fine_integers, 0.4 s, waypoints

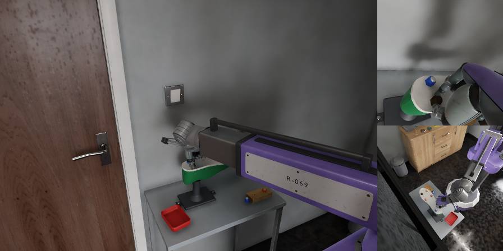R 704 118 204, 0 0 -100, 69 -72 0, 0, tips 13 38 120, 20 64 122, 7 32 70, -8 28 65, -16 31 56. Base. Camera -53 488 755, 83 -39 -41, -43 -90 -2
70444,11843,20368,-29134,-11726,50,0,1294,3839,12042,1959,6429,12230,688,3230,7004,-781,2848,6489,-1640,3107,5622,0,0,0

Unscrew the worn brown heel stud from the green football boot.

70615,11699,20428,-29087,-11856,69,0,1288,3711,12050,1959,6524,12229,688,3149,7067,-777,2763,6576,-1585,3113,5660,-23,10,-3
